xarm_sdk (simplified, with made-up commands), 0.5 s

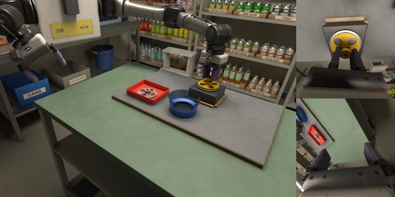R 421 -235 202, 20 39 -90, -26 -86 -44, 94. L 682 316 118, 0 0 -100, -100 3 0, 29. Base. Camera 1090 -397 468, -64 57 -51, 66 75 2
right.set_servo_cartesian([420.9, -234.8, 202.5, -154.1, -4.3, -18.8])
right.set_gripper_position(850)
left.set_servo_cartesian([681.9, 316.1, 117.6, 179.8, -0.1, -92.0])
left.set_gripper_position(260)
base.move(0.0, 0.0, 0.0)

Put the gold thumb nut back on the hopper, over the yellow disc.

right.set_servo_cartesian([420.7, -234.9, 202.7, -154.1, -4.3, -18.8])
left.set_servo_cartesian([681.9, 316.1, 117.6, 179.9, -0.2, -155.5])
left.set_gripper_position(205)
base.move(0.0, -0.1, 0.0)
